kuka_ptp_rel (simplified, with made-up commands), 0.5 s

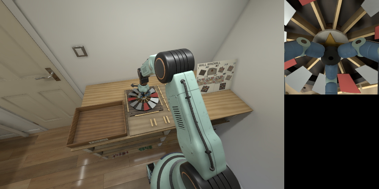R joints -7 44 86 -1 45 57, 564 73 908, 0 0 -100, 65 -76 0, 21, tips 0 -19 131, 16 9 132, -16 8 132. Torso joints 313. Base. Head -12 50. Camera 45 194 1562, 63 -13 -77, -21 -98 0

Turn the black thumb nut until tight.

PTP_REL {A1 0.05, A2 0.11, A3 -0.15, A4 0.15, A5 0.09, A6 60.26}
GRIP(5.7)
